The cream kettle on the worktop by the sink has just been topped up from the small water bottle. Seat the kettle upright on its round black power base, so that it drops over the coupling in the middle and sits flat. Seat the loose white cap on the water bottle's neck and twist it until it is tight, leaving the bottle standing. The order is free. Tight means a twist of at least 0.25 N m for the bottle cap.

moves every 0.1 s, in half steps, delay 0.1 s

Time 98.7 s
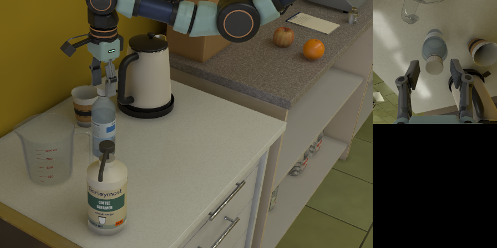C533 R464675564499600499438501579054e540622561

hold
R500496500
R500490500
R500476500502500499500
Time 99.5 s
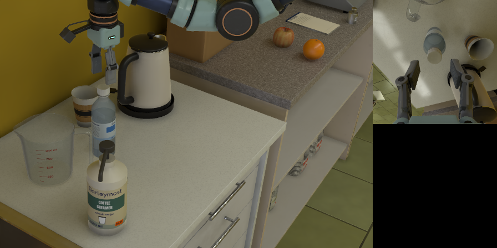C533 R464665565499600500438500579054e540621561

R500468500
R500484500
hold
hold
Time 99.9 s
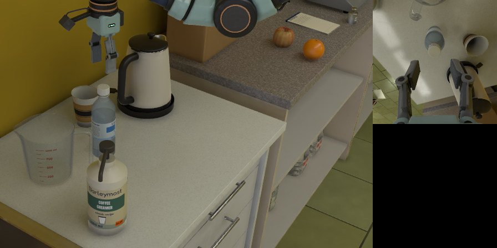C533 R464659564500600500438500579054e538620561

hold
hold
hold
hold
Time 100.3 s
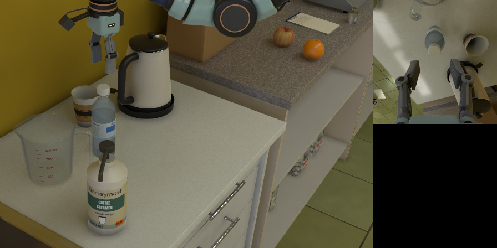C533 R464659564500600500438500579054e538619561

hold
hold
hold
hold
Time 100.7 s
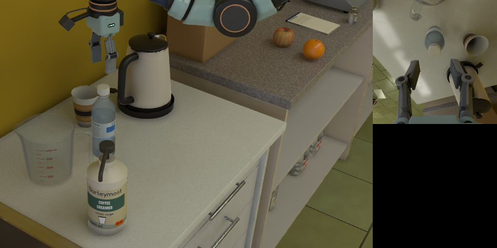C533 R464659564500600500438500579054e538619561

done
